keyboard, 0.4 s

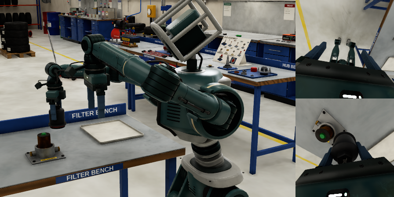R -418 528 1792, 1 100 1, 11 -1 99, 68. L -168 356 1267, 0 100 0, -38 0 93, 110. Base. Camera 701, 0 25 97, 100 1 0

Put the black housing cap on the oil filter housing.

R> a39 r7 s62 q13 x10
